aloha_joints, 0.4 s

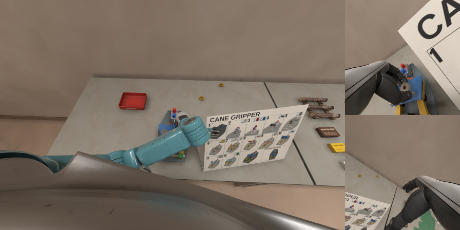R joints 94 70 -44 112 82 -103 36, 426 -363 1297, 0 0 -100, 100 0 0, 96, tips 15 -12 123, 21 106 124, 4 106 125. L joints 18 -1 -53 109 -28 -112 74, 375 41 903, 0 0 -100, -83 -55 0, 22, tips 16 -28 125, 24 -65 125, 6 -65 125. Torso joints 384. Base. Head 15 57. Camera 111 18 1426, 52 14 -84, 26 -97 0
[0.319, -0.011, -0.928, 1.896, -0.495, -1.956, 1.295, 0.23, 0.016, -0.028, 0.125, 0.024, -0.065, 0.125, 0.006, -0.065, 0.125, 1.632, 1.216, -0.776, 1.956, 1.433, -1.805, 0.636, 1.00, 0.015, -0.012, 0.123, 0.021, 0.106, 0.124, 0.004, 0.106, 0.125, 0.384, 0.000, 0.000, 0.000, 0.264, 1.001]

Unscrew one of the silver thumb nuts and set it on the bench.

[0.383, 0.254, -0.776, 2.027, -0.128, -1.687, 0.938, 0.08, 0.017, -0.049, 0.118, 0.022, -0.056, 0.122, 0.006, -0.055, 0.121, 1.632, 1.217, -0.776, 1.956, 1.433, -1.804, 0.635, 1.00, 0.015, -0.012, 0.123, 0.021, 0.106, 0.124, 0.004, 0.106, 0.125, 0.384, 0.000, 0.000, 0.000, 0.262, 1.000]
